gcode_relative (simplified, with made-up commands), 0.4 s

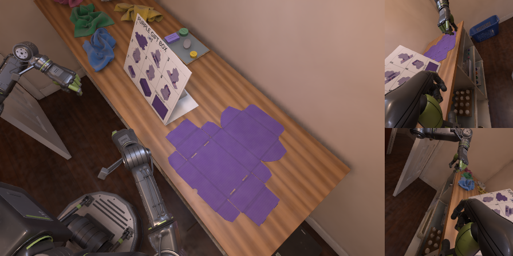R 428 -103 886, 7 17 -98, 35 92 18, 28, tips 16 17 107, 16 77 107, 6 44 75, -10 40 66, -22 39 60. L 495 245 884, 2 -16 -99, -18 97 -16, 28, tips 16 -17 107, 16 -77 107, 6 -43 75, -10 -40 66, -22 -39 60. Base. Camera 308 -488 1666, 38 25 -89, 55 -83 0

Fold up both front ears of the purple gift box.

T1 G91 G1 X0.0 Y-0.4 Z0.0 A0.0 B0.0 C0.0 S27.5
T2 G91 G1 X-1.4 Y-11.4 Z-2.2 A-0.8 B-0.9 C-9.8 S27.4
